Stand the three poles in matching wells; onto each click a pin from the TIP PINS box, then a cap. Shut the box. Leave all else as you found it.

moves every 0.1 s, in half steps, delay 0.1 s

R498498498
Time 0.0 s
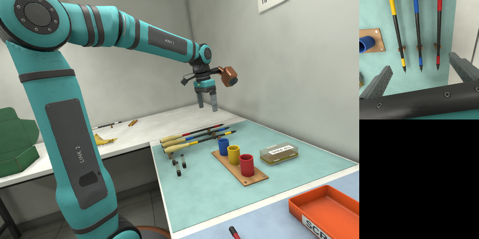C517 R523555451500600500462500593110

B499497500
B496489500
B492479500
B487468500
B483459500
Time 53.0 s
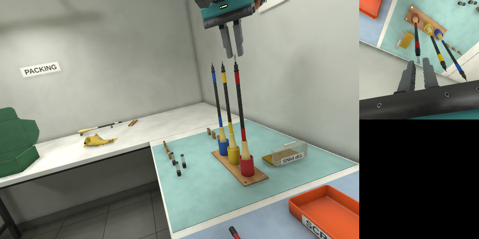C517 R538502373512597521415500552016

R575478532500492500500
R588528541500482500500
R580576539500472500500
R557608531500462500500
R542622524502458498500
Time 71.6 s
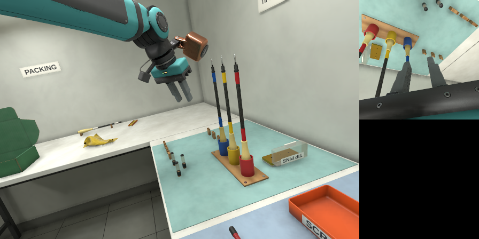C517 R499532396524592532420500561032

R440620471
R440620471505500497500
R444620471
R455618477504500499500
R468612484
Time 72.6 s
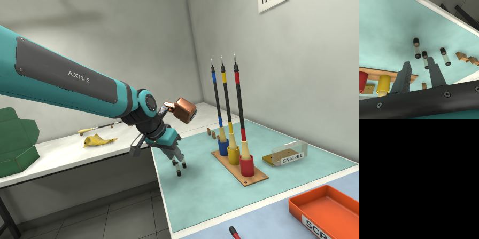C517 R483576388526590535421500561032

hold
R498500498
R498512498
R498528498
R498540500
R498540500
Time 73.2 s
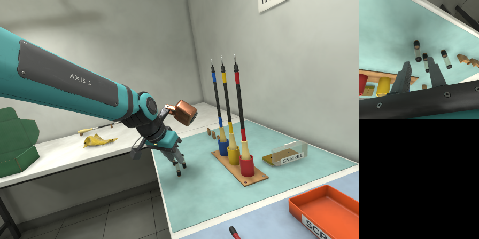C517 R483578388526590535421500561032

R498528500
hold
hold
R500498498500500498468
hold
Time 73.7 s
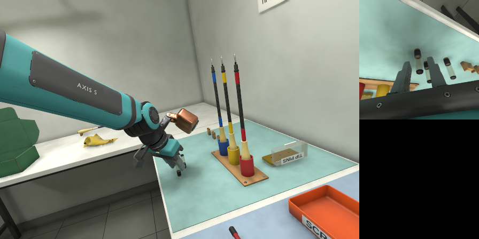C517 R483584388526590535421500561032

hold
hold
R498494498
R498478498
R500458500
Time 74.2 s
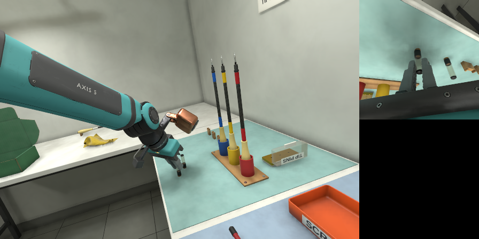C517 R483584388527590535421500561012

R506432503
R515412505
R526392511
R536382515
R543378520
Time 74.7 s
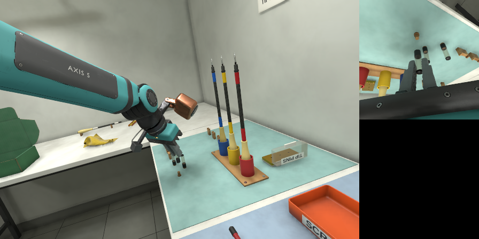C517 R486570389527590535421500561012

R545378521500500500500
R545376521
R543376520
R543376520
R543376520
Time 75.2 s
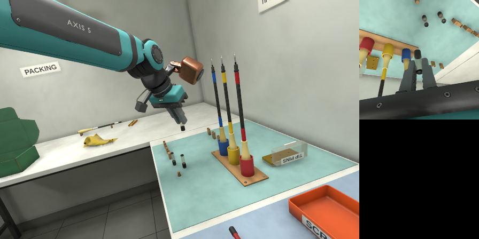C517 R495544394526590535420500561012

R545376519
R545376519
R545378521
R545378521
R543376520
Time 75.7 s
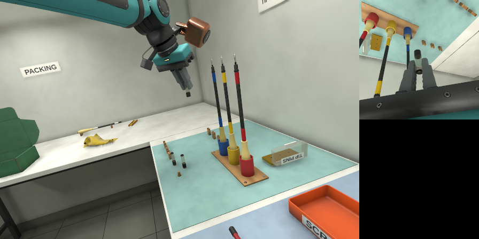C517 R505518398526590535420500561012

R545378521
R553390522
R562408528
R573438532
R577470535
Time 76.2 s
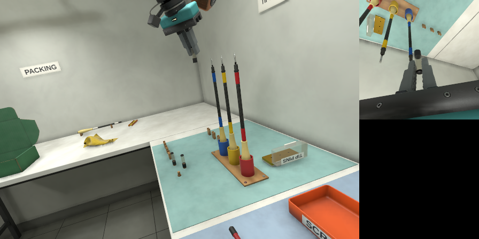C517 R516494404527590535420500560012

R564500528
R543520518
R521520508
R508510501
hold
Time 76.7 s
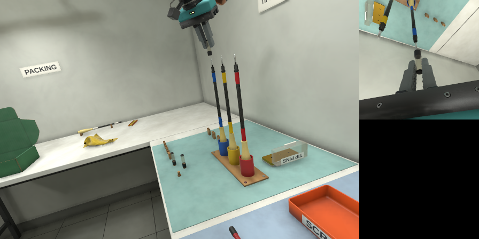C517 R528493409527590535420500561012

hold
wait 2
R498500498
R498502498
R500506498
R501508496
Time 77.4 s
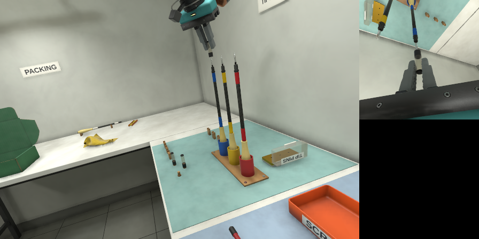C517 R528494410527590535420500561012

R499510496
R499510496
R498510498
R498512498
R498512498
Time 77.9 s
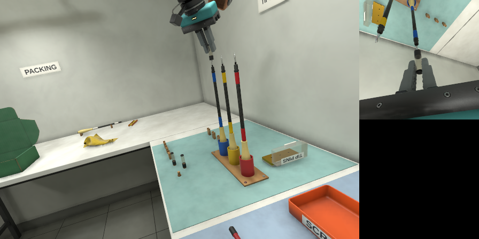C517 R528497410527590535420500561012

R498512498
R498512498
R498512498
R499510496
R499510496
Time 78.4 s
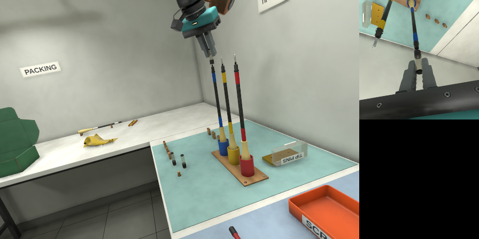C517 R528500410527590535420500561012

R499510496
R498510498
R498510498
R498510498
R498512498
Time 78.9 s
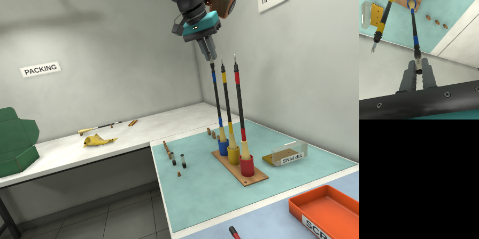C517 R528503410527590535420500561012

R498512498
R498512498
R499510496
R499512496
R500516498
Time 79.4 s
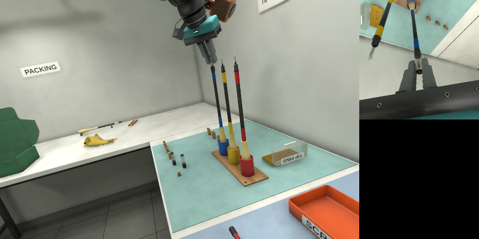C517 R528505410527590535420500561012

R500518500
R500498498500500500500
R500498500
hold
hold
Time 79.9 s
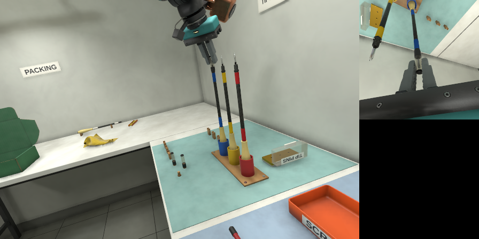C517 R528505409527590535420500561012

R498498498500500500500
hold
R498498498500500500520
hold
hold
hold
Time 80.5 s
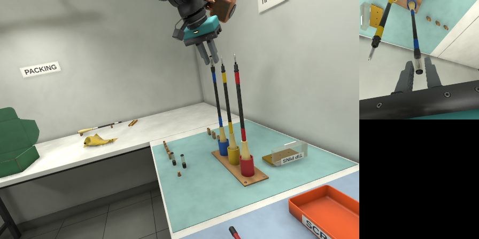C517 R528505410527590535420500561032

hold
R500476498
R499448496
R472436489500498500500
R433444479500496500500
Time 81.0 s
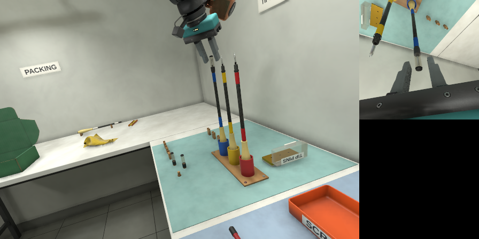C517 R528501410527590535420500561032

R407488474500488500500
R403540474500476500500
R419590479500466500500
R432616483500460502500
R442624485500456502500
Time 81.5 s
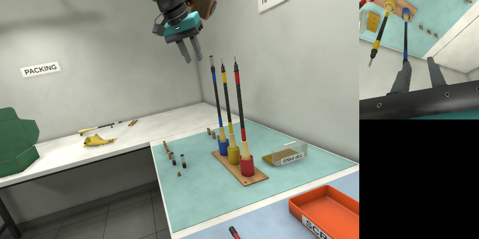C517 R512503406523590538414501551032

R446628486500456502500
R446628486502456500500
R446630486502456500500
R448628486500454500500
R448628484500454502500
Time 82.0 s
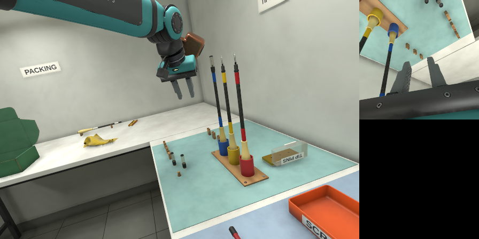C517 R500531403509590543402500520032

R448628484500456502500
R448628484500458502500
R456624488500464500500
R467620490500472500500
R481604492
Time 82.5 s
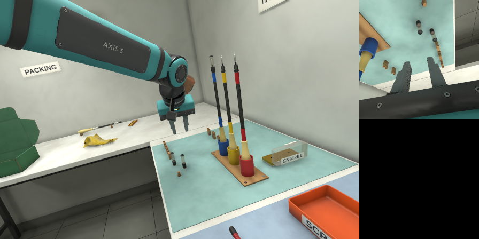C517 R489562400494590543401500486032

R491584496
R496552497
R498526498500498500500
hold
hold
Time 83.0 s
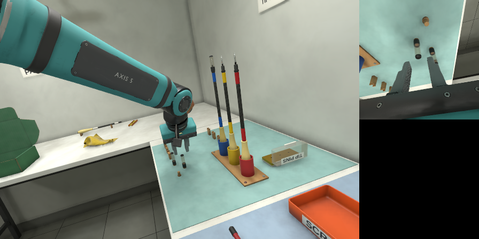C517 R487576400492590543402500481032

hold
R498512498
R498526498
R498540498
R498540498
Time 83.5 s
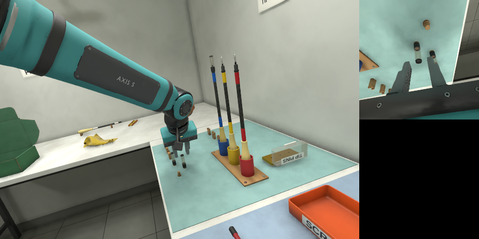C517 R487579400492590543402500481032

R498528498
hold
hold
R498498498502500500468
hold
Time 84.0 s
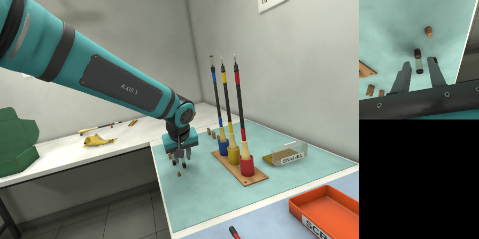C517 R487584400492590543402500481017

hold
hold
R500494498
R500476498
R500452498500502500500
R505422495500508500500
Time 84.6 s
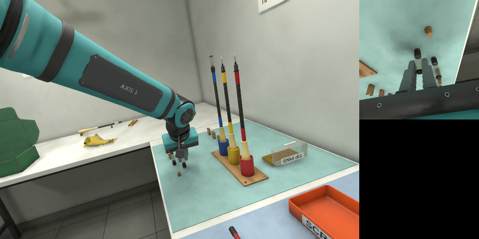C517 R487583400491590543402500481012

R512398490500516500500
R523380486500526500500
R530368483500532500500
R536362482500536500500
R538362483500538498500
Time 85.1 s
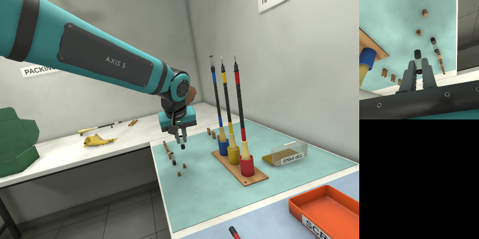C517 R491563398497590544400499494012

R542362483500538498500
R543362486500538498500
R545362486500538500500
R547364488500540500500
R551366489498540500500
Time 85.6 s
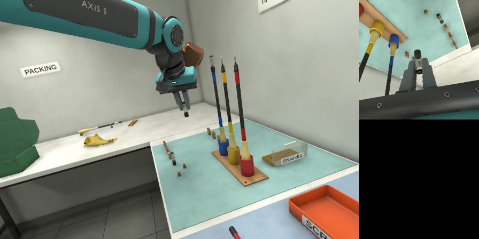C517 R500533395509590543402500522012

R552366492498538498500
R556366492500538498500
R558368495500538498500
R566376494500536500500
R574392494500532500500
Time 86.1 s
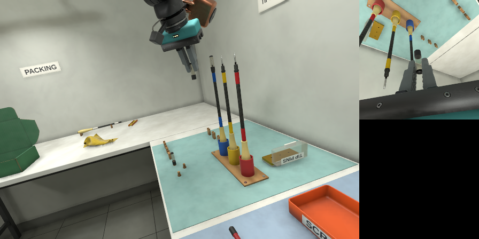C517 R512505393521590538413500549012

R587426490500524500500
R590460484500516498500
R576496486
R553518488
R528522491
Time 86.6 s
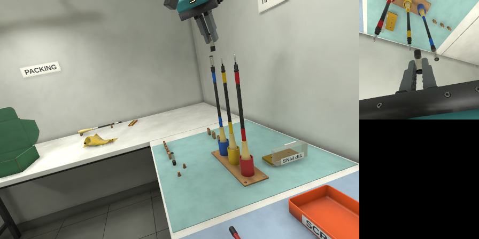C517 R529491392527590534422499563012

hold
R503502496
hold
hold
hold
R498500498
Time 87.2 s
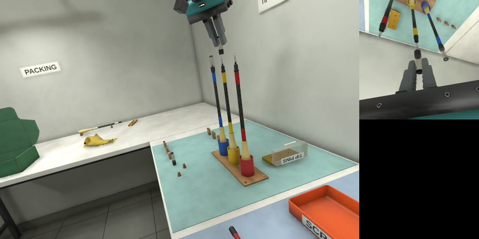C517 R533494391528590534422500563012

R498502498
R498508498
R498510498
R498512498
R498512498
R498512498
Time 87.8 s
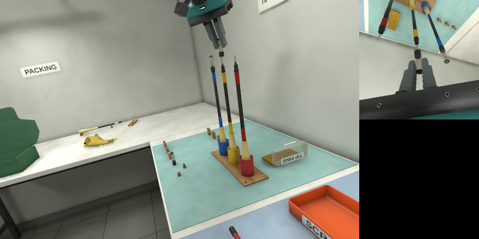C517 R533496391528590534422500563012

R498512498
R498512498
R498512498
R498512498
R498512498
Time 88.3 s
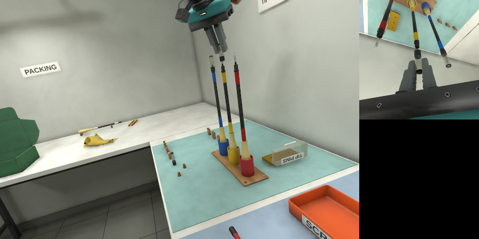C517 R533499391528590534422500563012

R498512498
R498510498
R498510498
R498510498
R498510498
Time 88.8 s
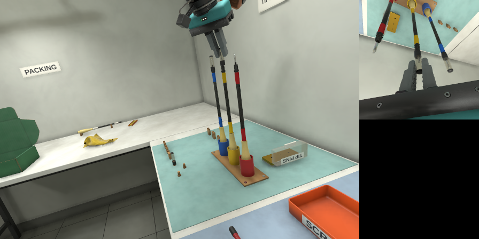C517 R533502391528590534422500563012

R498512498
R498512498
R498512498
R498512500
R498512500
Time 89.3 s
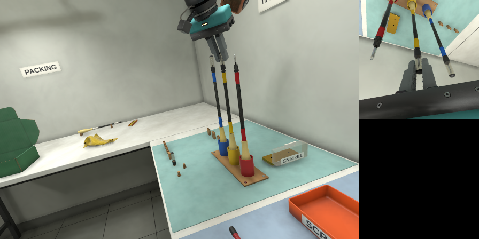C517 R533505391528590534422500563012

R500514500
R500516498
R500518498
R500498500500500500500
hold
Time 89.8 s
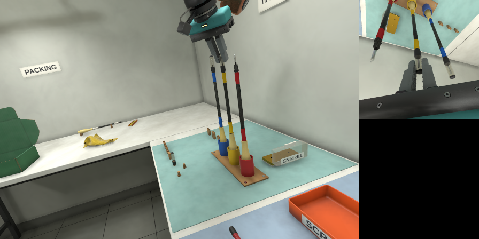C517 R533505391528589535422500563012

hold
hold
R498498498500500500500
R498498498
R498498498500500500520
hold
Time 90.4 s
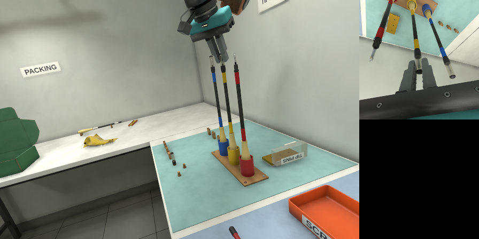C517 R533505391528590534422500563012

hold
hold
R500490498
R498466498
R490444500
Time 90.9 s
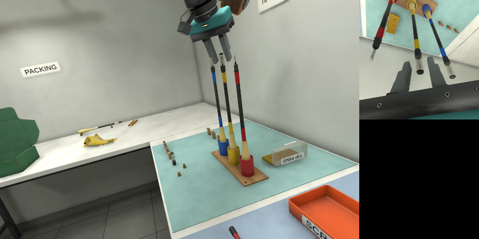C517 R533505391528590534422500563032

R459438511
R425454521
R403498529
R399542528
R410580524
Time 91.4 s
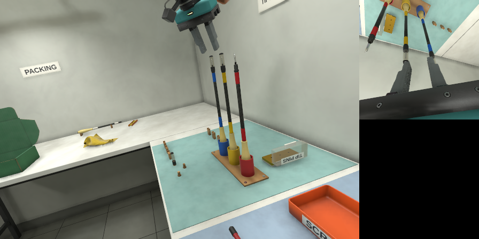C517 R523496394528590534422500563032

R421600522
R429612519
R432614518
R432614518
R430614517
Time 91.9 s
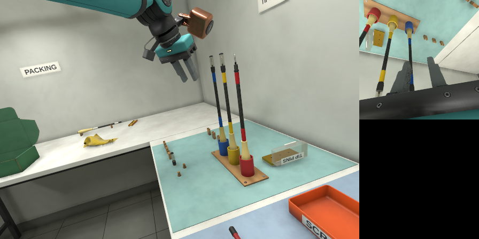C517 R505520400528590534423500563032

R431614520
R432612518
R432612518
R432614518
R432614518
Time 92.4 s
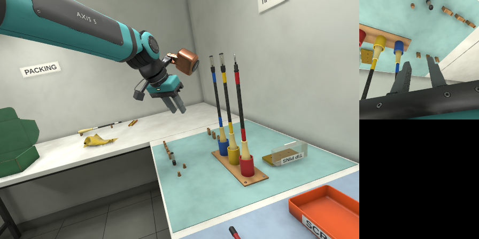C517 R492542404528590534423500563032

R438614517
R451610513
R466604508
R481588503
R490568500
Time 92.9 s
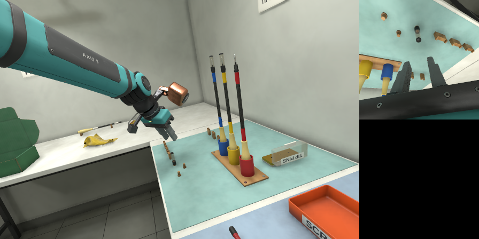C517 R480567408528590534423500563032

R496538497
hold
hold
hold
R500514498
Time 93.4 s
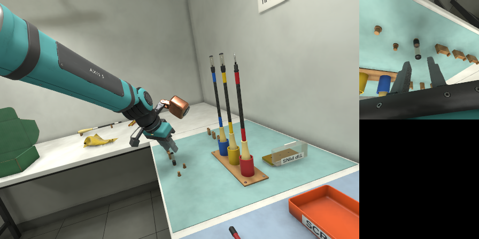C517 R479576408528590534422500563032

R500530498
R498542498
R498542498
R498528498
R498512498500500500500
